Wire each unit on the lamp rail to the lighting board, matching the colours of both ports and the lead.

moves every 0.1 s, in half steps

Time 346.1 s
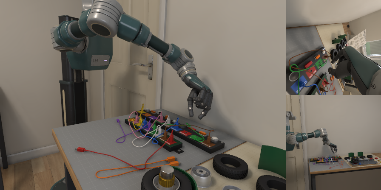C512 R544547399471589465578501438006t515532624i515562625m506544574r490540566l478539560e466469404

R481498487512536489500
R484496487511536488500
R485496489512534486500
R489498491511534485500
R491498494510534486500
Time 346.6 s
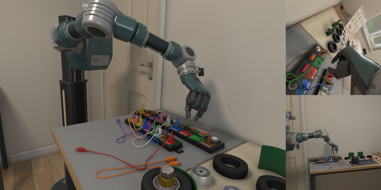C512 R540547396475596484554500416006t515532624i515562625m506544574r490540566l478539560e463471401

R494498499507534485500
R497498500507536485500
R497498500507536483500
R496498501506534484500
R496498501505534482500
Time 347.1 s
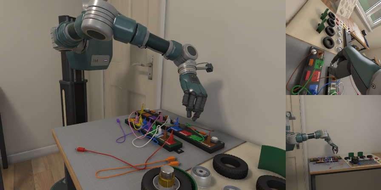C512 R540546396487599497524500403006t515532624i515562625m506544574r490540566l478539560e463472400

R496498501503536483500
R496498501502536482500
R497498502500536483500
R497498502500534483500
R495498503497534482500
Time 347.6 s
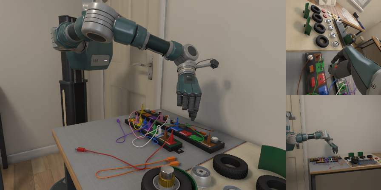C512 R540546396503600500491500400006t515532624i515562625m506544574r490540566l478539560e463474400

R495500503497536482500
R497500502496536483500
R500500503496534483500
R499498506493534483500
R499500506491536484500
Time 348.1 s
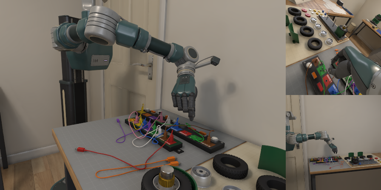C512 R540546396518598491459499409006t515532624i515562625m506544574r490540566l478539560e464476402

R501502504491536484500
R502508503491534484500
R502514503490534485500
R501520504489536488500
R502522506489536488500
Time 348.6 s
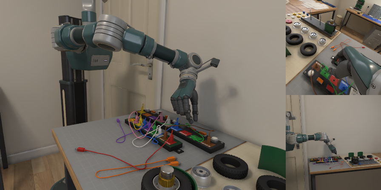C512 R541550395525593475431499428006t515532624i515562625m506544574r490540566l478539560e470481406

R503526505486534488500
R503524505485534489500
R502524506486534490500
R502520506486532490500
R502516506488528494500
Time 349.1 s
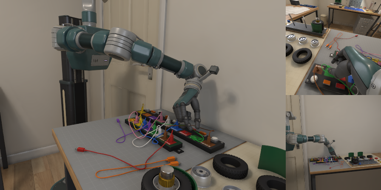C512 R542556395523586455412499452006t515532624i515562625m506544574r490540566l478539560e477489416

R501510504489522495500
hold
R500500503
R500498503500500500500
hold
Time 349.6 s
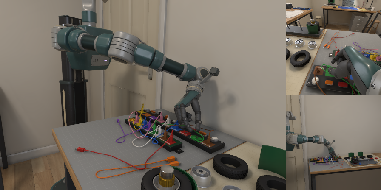C512 R542557395521584451409499459006t515532624i515562625m506544574r490540566l478539560e479492420

hold
hold
hold
hold
hold
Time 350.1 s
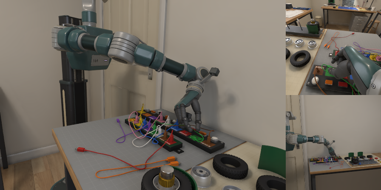C512 R542557396521584451409499459006t515532624i515562625m506544574r490540566l478539560e479492420

hold
hold
R499508498
R500516493
R500520493
R498516494
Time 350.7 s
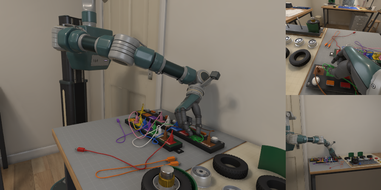C512 R542560394521584451409499459006t515532624i515562625m506544574r490540566l478539560e479494421

R498514497
R497512500
R500510503
R500506503
hold
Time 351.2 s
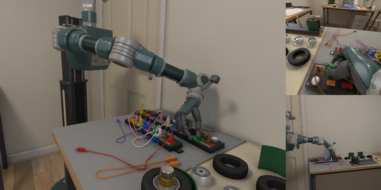C512 R542563393521584451409499459006t516532624i515562625m506544574r490540566l478539560e480496422

hold
hold
Rt499504500i500496500
hold
Rt499504500i500496500
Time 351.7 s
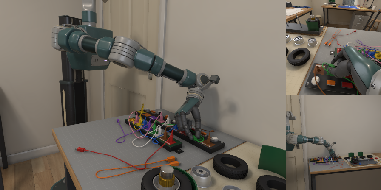C512 R542563393521584451409499459002t516534624i516559625m506544574r490540566l478539560e480496422

Rt499505500i500496500
Ri500496500
Rt499502499i500498499
R498502501t499507498i501493498m500500499r500501499l501500499
Rt500511497i502489497m500500497r500500497l501500497
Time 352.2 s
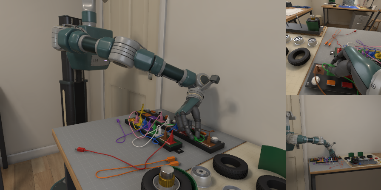C512 R543563393521584451409499459000t516536625i516557625m506544573r490540565l479539559e480496422

Rt500511497
Rm500500497r500500497l501500497
Rm500500497r500500497l501501497
Rt500511497m500500497r500500497
hold
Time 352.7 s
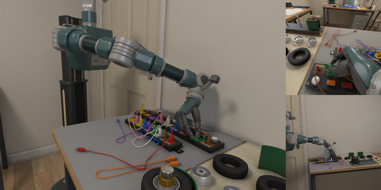C512 R543563393521584451409499459000t516536625i516556626m506544568r490540561l479540555e480496422

R497498502t500513496i502488496m500500497r500501497l500500498
R497494502t500514495i502487495m500500497l500500498
R497490500500494500500m500500497r500501497l500500498
R495488496500486500500t501510497i501490497m500500497l500501498
R493486493500478500500t501507498i501493498m500501499r500502499l500501499
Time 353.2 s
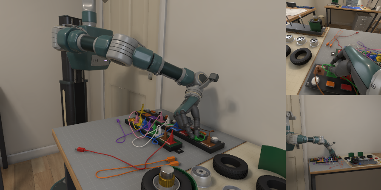C512 R542561393524585452412499452000t515537625i516557626m506544564r490541557l478541552e478494419

R491488491500470500500m500501501r500501501l500501501
R492488489500466500500m500500502
R490490490500464500500r500500502l500500502
R491492491499464498500
R493494490500464500500
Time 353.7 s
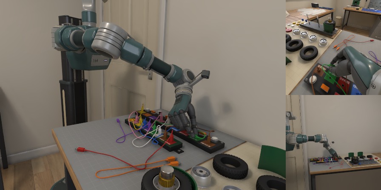C512 R540559390539584463432499427000t515537625i516557626m506544566r490542559l478541554e469487406

R495496489500462500500
R494496492500462500500
R495496493500464500500
R497498492500464500500
R499498491500464500500
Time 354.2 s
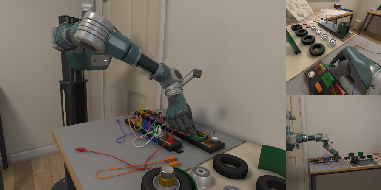C512 R540559388548585477458499409000t515537625i516557626m506544566r490542559l478541554e459482397

R499498491500464500500e466480475
R500498493501462502500
R501498492501462504500
R501498492500464507500
R503496493501464509500
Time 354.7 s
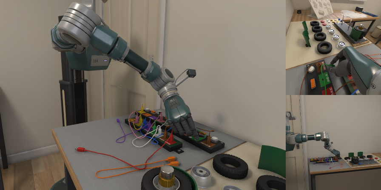C512 R540559385549587497494499400000t515537625i516557626m506544566r490542559l478541554e450478391

R501496494500462510500
R501498494500462510500
R502498496500464510500
R503498498498464511500e480502489
R503498500497464510500
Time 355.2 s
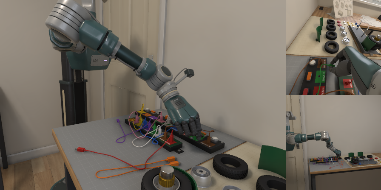C512 R541559384539592512529500404000t515537625i516557626m506544566r490542559l478541554e444475387

R502498503497464510500
R505496507494462509500e488508494
R507496510494462509500e491514494
R505498511494464509500e499506498
R508498514494464509500
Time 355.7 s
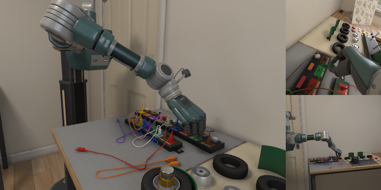C512 R542559386525595519559500419000t515537625i516557626m506544566r490542559l478541554e441476386

R509498516493462507500e507500503
R506498515493462507500e499510498
R505500514493464507500
R504502517493464505500
R504502519495462503500
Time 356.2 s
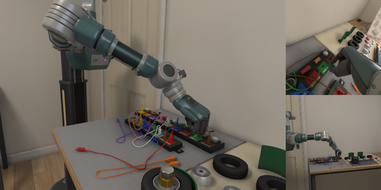C512 R543560390512597520583501444000t515537625i516557626m506544566r490542559l478541554e442476386

R502502520497462502500
R505502521496464501500
R503504522497464500500
R502504520497468500500
R500506517497474500500
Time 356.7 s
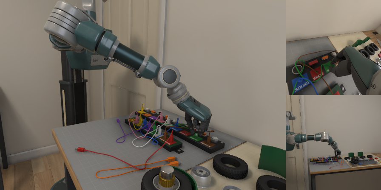C512 R544561395505598520596501473000t515537625i516557626m506544566r490542559l478541554e443478387

R499506513498484501500
R500508507
R499510506500498500500
R498508504
hold
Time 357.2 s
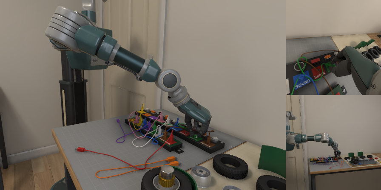C512 R544563396504598520598501479000t515537625i516557626m506544566r490542559l478541554e443481387

Rm500500501
Rt501509498i501491497
Rt501510497i501490496m500500499r500500499l501500499
Rt501511497i501489496m500500498r500500498l500500499
Rt501505499i501495499m500500499r500500499
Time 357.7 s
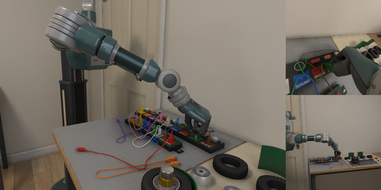C512 R544563396504598521598501478000t515537625i516557626m507544565r490542558l478541553e443481387

Rt500499500i501500500m500500501r500500501l500500501
Ri500501500l500500501
Rt500498500i500502500
Rt500498500
Rt501497500i500503500
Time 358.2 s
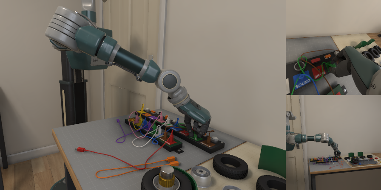C512 R544563396504598521598501478003t515534625i516560626m507544566r490542559l478541554e443481387

R500498503t500494499i499504499m500499503r500500502l501499502
Rt500496499m500499505r500499505l501498503
Rt500499500i499501500m500500505l501499504
Rm500500504r500499503l500499503
Rr500500502
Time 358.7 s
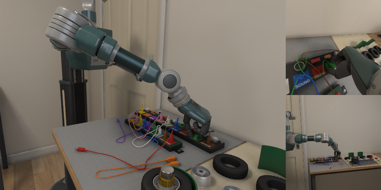C512 R544563396504598521598501478007t515531625i515563626m507543573r490541564l479539558e443481387

Rm500500502r500500502l500500502
hold
R500496503
R498490504496500501500
R499482506494500502500
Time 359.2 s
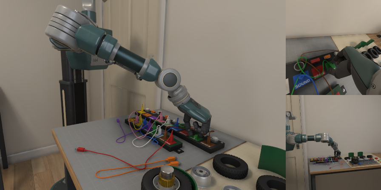C512 R544562396503598519598501478007t515531625i515562626m507543574r490541566l479539560e443480387

R501478509485500503500
R501478512475500506500
R500480514467500509500e523466516
R502484516462502509500e527478518
R503488515462502509500e530492518
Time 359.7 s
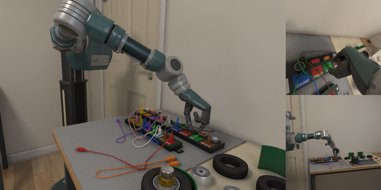C512 R545557397497600492597501477007t515531625i515562626m507543574r490541566l479539560e448472390

R503492515462500509500e530500518
R502496516462502509500e535502522
R503496518462502509500e542496529
R504500517462500509500e546494534
R504502517462500509500e546492538
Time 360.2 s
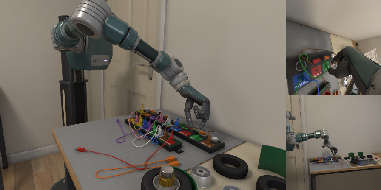C512 R545556399489591459597501476007t515531625i515562626m507543574r490541566l479539560e458470397

R503502515462502509500
R502504513462502509500
R502506513464500511500e537526532
R501508512464500511500e536540531
R501506509473502507500e526536523
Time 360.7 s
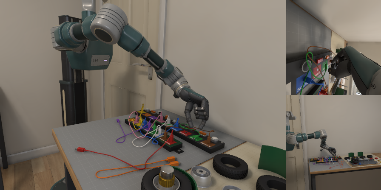C512 R546557401481571432597501475007t515531625i515562626m507543574r490541566l479539560e469474406

hold
R497498502496500501500
hold
R500498503
hold
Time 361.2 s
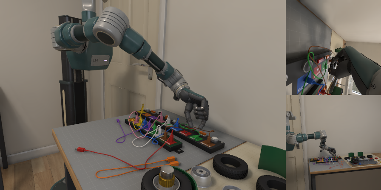C512 R546557401481568430597501475007t515531625i515562626m507543574r490541566l479539560e470476408

hold
R500498500502504499500
R500496500502508499500
R505494497503516498500e506518505
R509496491506528498500e509532509
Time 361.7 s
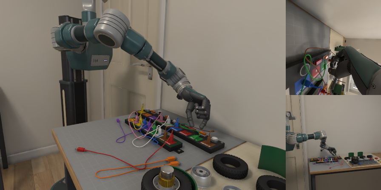C512 R547556400475570433594501466007t515531625i515562626m507543574r490541566l479539560e471477408

R509498489506534498500e517538517
R509498489505536497500
R507498493505532497500
R503496498505524497500
R500498500503514498500
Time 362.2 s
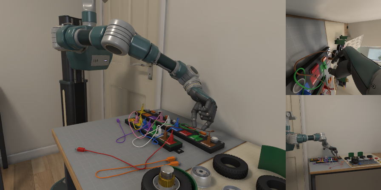C512 R548556398460574446581501441007t515531625i515562626m507543574r490541566l479539560e475483413

hold
hold
hold
R496504498497502500500
R494512495
R493520493
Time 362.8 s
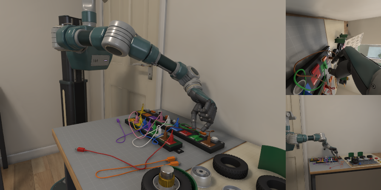C512 R547558397459574447580500440007t515531625i515562626m507543574r490541566l479539560e475485414

R493522493
R493516497
R496510501
R497506502
R498506504
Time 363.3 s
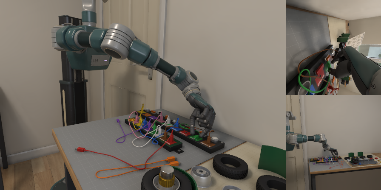C512 R546562396459574447580500440007t515531625i515562626m507543574r490541566l479539560e475487413

R498506504
R498504504
R500504503
R500504503
hold
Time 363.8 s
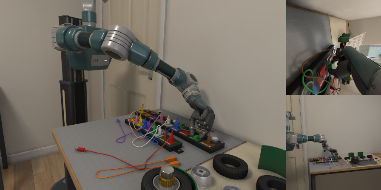C512 R546563396459574447580500440007t515531625i515562626m507543574r490541566l479539560e475488414

hold
Rt500506500i501493500
hold
Rt500506499i501491499
Rt500506500i501491499
Rt500504499i501492498
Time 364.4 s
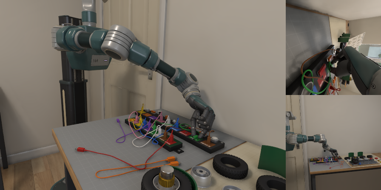C512 R546563396460574446580500440000t515536625i516558627m507543574r490541566l479539560e475488414

Rt501510497i502487496m500500498r500500497l500500498
Rt502513496i503485495m500500497l501500497
Rm500500497r500500497
Rm500500497r499500497l501501497
Rm500500497
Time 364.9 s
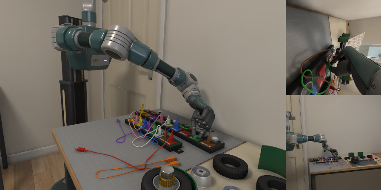C512 R546563396460574446580500440000t514537625i517557627m507544570r490541562l479539556e475488414

R498492504t502516494i503481493m500500497r500500497l500500498
R498470504t503521492i504476490m500500497r500501497l500500498
R498448501505504497500t503519493i502479492m500500497l500500498
R499436498510512493500t503513496i500485495m500500497r500501497l500501498
R499438498514518488500t503511497i502487496m500500497l500501498
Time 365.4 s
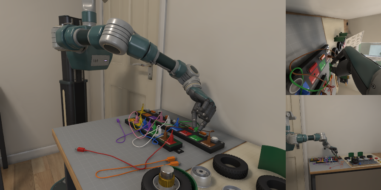C512 R546554396459577451578500437000t512537625i516556627m507544565r490542558l478540553e474482411

R499444496517522483500m500501498r500501498
R499456496519524482500l500501499
R498472494518526480500m500501499
R499486496518526480500
R498494494517526479500
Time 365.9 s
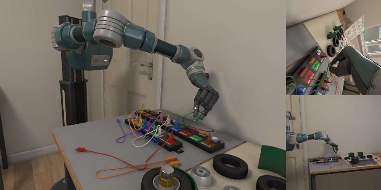C512 R546545395465590473561500421000t512536625i516556627m507545563r490542556l478542551e469478406

R497498495514526478500
R495498496514526478500
R495498496513526476500
R497498495512526475500
R496498498510524476500
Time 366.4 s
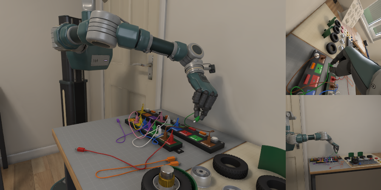C512 R546545394482598492540500409000t512536625i516556627m507545563r490542556l478542551e465479401

R496496498509524474500
R496498498509526474500
R495500496507526475500
R494500499506526474500
R494498499503526473500
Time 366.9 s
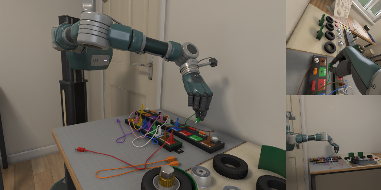C512 R546545393505600501518500402000t512536625i516556627m507545563r490542556l478542551e459481397

R494498499503524473500
R496500501502524474500
R496500501500526473500
R494500502498526472500
R494500502498526472500
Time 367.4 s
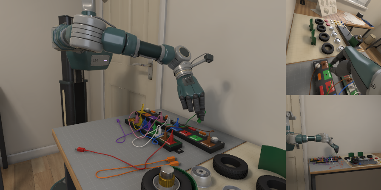C512 R546545393530595497494499400000t512536625i516556627m507545563r490542556l478542551e455484394

R496502501496526473500
R497504502496524473500
R495506503494524475500
R495510503492526474500
R498518504492526474500
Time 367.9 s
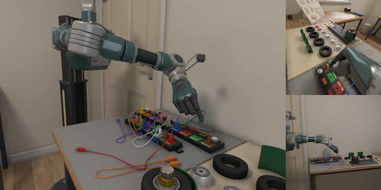C512 R546546392551585483470499405000t512536625i516556627m507545563r490542556l478542551e455488394

R499522506490526475500
R497522507488526476500
R497520507489522478500e520518518
R497514507492518481500e519508516
R498504504495512489500e512502511
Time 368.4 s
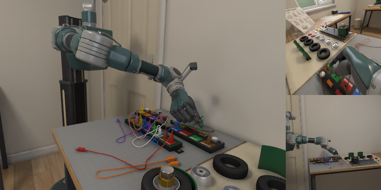C512 R546551392562570464451499413000t512536625i516555627m507545563r490542556l478542551e459494398

hold
hold
hold
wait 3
R500500500
hold
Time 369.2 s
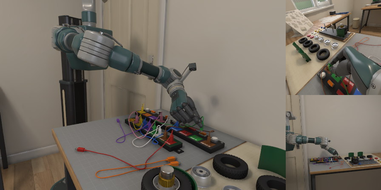C512 R546552392562569463449499414000t512536625i516555627m507545563r490542556l478542551e460494398

hold
hold
R494506516500500497500e505496504
R490514527504500495500e508490504
R491518529505500494500e505498504
